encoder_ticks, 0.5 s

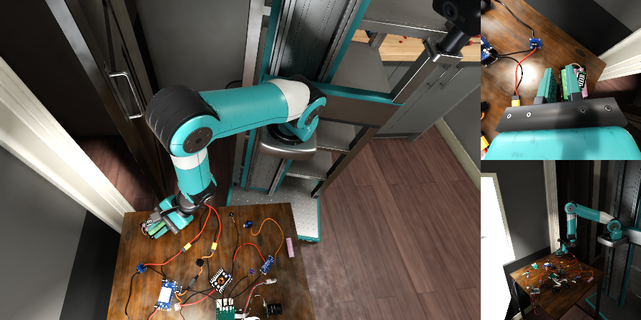R joints 44 62 128 10 -64 169, 539 -440 736, 52 -62 -59, -56 -77 31, 19. Torso joints 624. Camera 710 -221 1462, -53 -1 -85, -14 99 7
2553,2751,3508,2158,1324,3972,19,624

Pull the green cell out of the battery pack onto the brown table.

2553,2771,3493,2180,1320,3998,19,624
